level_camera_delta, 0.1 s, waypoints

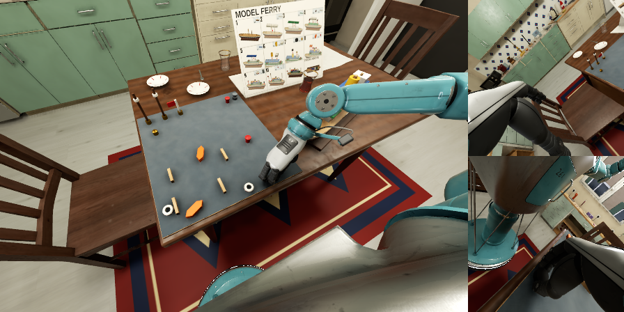R 117 416 230, 0 100 0, -80 0 -60, 26, tips 15 23 124, 24 63 125, 6 66 125. L -464 39 15, 0 100 0, 43 0 -90, 96, tips 15 12 123, 21 -106 124, 4 -106 125. Base. Head -26 54. Camera 439, 0 81 58, 100 0 0

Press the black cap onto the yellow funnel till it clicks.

R500499500500500500483t500507499i500499499m500497499 L501500501 B501500500 E501500
